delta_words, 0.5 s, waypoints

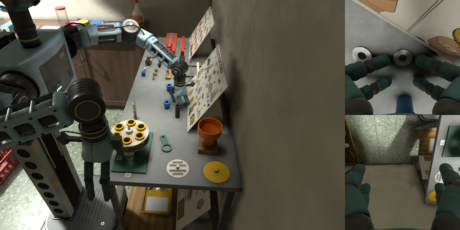R -163 484 359, 0 100 0, 6 0 100, 112, tips 19 -66 131, 19 66 131, -19 66 131, -19 -66 131. L 39 779 1023, 0 100 0, 45 0 -89, 32, tips 19 24 109, 19 -24 109, -19 -24 109, -19 24 109. Base. Camera 1631, 0 64 77, 100 0 0

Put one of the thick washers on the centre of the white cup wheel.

R right 1 tipaway 0t500500500i500500500m500500500r500500500 L down 1 tipaway 0 close 17t500491501i500508501m500508501r500491501 B500500500
